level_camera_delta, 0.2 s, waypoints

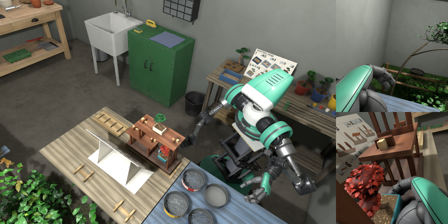R 81 1233 847, -48 60 -64, -79 1 61, 67, tips 13 5 125, 23 86 126, 7 86 125, -9 41 57, -21 38 54. L 431 912 453, -80 58 -13, 8 31 95, 58, tips 15 -10 124, 23 -84 125, 6 -83 125, -10 -40 66, -21 -39 59. Base. Camera 2112, 6 69 72, 100 -9 0

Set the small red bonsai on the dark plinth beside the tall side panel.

R501504500500499500485t502521499i499490500m500488498r500500500l501501500 L500500500500500500501t500501500i500500500m500500500r499500500l500501500 B500500500
